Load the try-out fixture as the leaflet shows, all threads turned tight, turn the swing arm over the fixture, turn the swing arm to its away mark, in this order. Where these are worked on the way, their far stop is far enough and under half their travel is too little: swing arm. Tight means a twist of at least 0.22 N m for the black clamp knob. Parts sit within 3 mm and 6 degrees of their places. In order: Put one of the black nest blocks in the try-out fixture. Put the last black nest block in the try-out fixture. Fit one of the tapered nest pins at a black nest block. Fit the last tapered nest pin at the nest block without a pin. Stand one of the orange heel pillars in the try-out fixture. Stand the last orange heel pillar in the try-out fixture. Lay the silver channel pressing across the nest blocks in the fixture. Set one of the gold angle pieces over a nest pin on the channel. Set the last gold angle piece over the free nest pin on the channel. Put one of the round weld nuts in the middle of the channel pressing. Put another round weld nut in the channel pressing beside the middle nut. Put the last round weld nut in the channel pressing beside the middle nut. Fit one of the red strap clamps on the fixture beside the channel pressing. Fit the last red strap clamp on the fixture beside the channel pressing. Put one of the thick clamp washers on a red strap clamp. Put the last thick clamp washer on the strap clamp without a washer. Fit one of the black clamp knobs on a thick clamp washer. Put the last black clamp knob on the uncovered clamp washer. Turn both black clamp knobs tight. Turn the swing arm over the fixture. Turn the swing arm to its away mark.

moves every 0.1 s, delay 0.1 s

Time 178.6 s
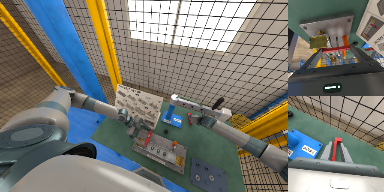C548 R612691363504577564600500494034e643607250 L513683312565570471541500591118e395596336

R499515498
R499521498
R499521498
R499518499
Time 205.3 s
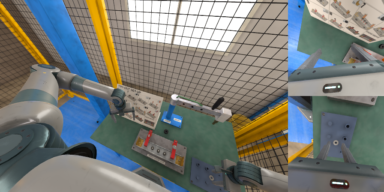C547 R611692256500600500540500591048e665576214 L468666340500600500599500515128e389568343

hold
R500504499
R501508498
R502515498e498509497
R502520498e497512499
R502521498e497512500
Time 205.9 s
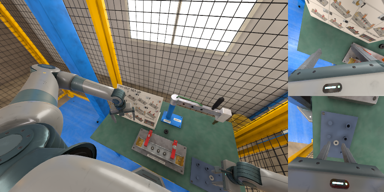C547 R611695256500600500540500591048e665578213 L468666340500600500599500515128e389568343

R500518499
hold
R499506500
hold
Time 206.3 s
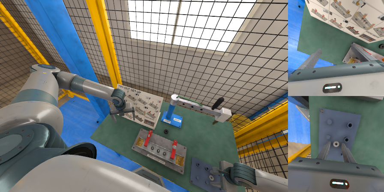C547 R612700255500600500540500591048e664581214 L468666340500600500599500515128e389568343

hold
R500501499
R500501499500500500460
R500501499500500500460
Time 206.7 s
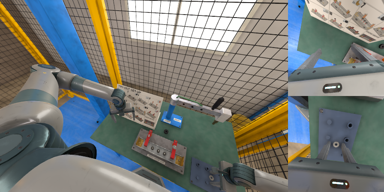C547 R612701255500600500540500591027e664581214 L468666340500600500599500515128e389568343

R500501500500500500473
hold
hold
hold
R499493499
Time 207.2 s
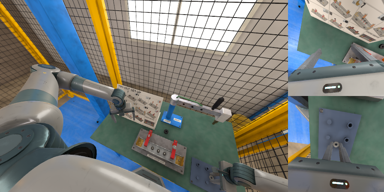C547 R612700256500600500540500591025e664581214 L468666340500600500599500515128e389568343

R498483500
R492466503
R483453508
R471448516
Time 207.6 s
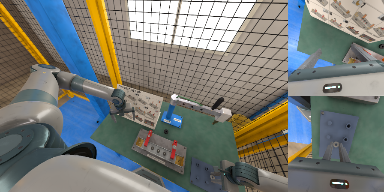C547 R610692257500600500541500591025e665578213 L468666340500600500599500515128e389568343

R459451523
R449460530500499500500e493501556
R442469533
R438477535
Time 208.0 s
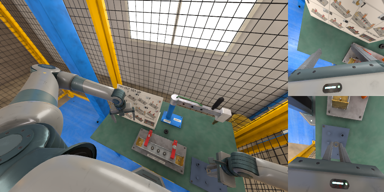C547 R596678265500600500540500592025e663577226 L468666340500600500599500515128e389568343

R436482536
R434486537
R434489537e458516582
R434490537e454513579
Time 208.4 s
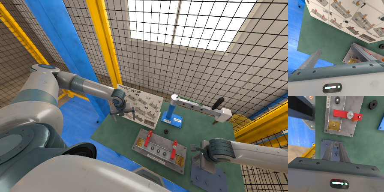C548 R576673277500600500540500592025e654584252 L468666339500600500599500515128e389568342

R434490537e450510575
R434491537
R434491537
R434491537
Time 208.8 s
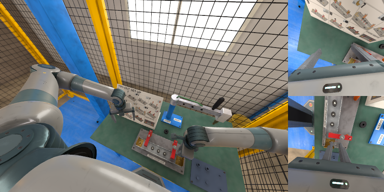C548 R556669289500600500540500592025e637587275 L468666339500600500599500515128e389568342

R435491537
R435492537
R435494537
R436498536e438500539
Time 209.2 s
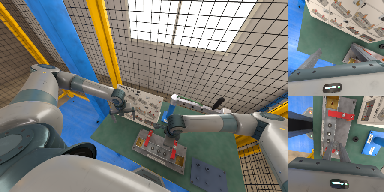C548 R536667302500600500540500592025e619589291 L468666339500600500599500515128e390568342

R439501534
R448507529
R458512523
R472514515
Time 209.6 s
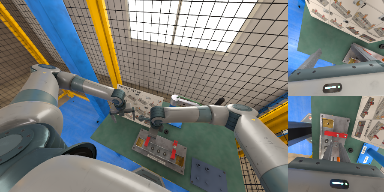C548 R518668312501600499540500592025e601591300 L469666339500600500599500515128e390568342

R484514508
R493510503
hold
R500503499
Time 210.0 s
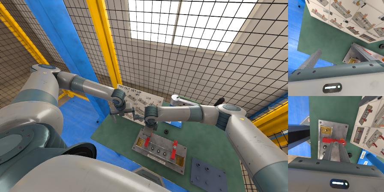C548 R514672314500600500540500592025e597593301 L469666339500600500599500515128e390568342

hold
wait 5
R502500498
hold
hold
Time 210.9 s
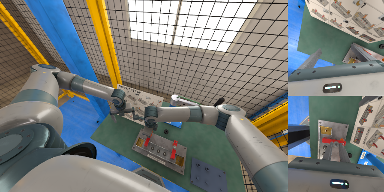C548 R514672314500600500540500592025e597593300 L469666339500600500599500515128e390568342

hold
hold
R501502499501500502500
R502504498501500503500
R503505498502500504500
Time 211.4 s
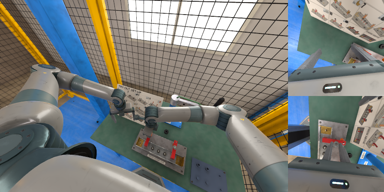C548 R515672314499600501540500592025e598594300 L469666339500600500599500515128e390568342

R503505498502500504500
R502505498
R501506498
R500508499
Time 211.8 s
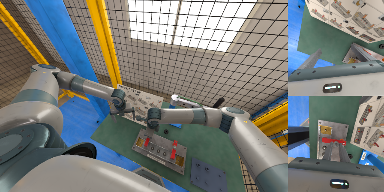C548 R515674314495600502540500592025e601595298 L469666339500600500599500515128e390568342

R500511499
R500513499
R501514499
R501515499
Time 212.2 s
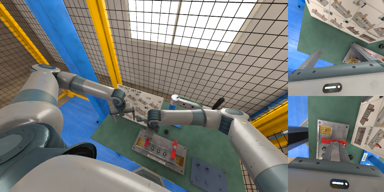C548 R515677314495600502540500592025e601597297 L469666339500600500599500515128e390568342

R501514499
R500512498
R500508499
R500505499
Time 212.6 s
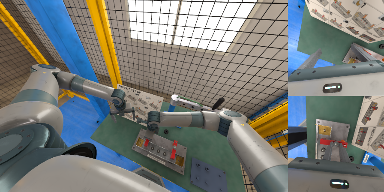C548 R515681314495600502540500592025e600599297 L469666339500600500599500515128e390568342

hold
hold
R500505499500500500511
hold
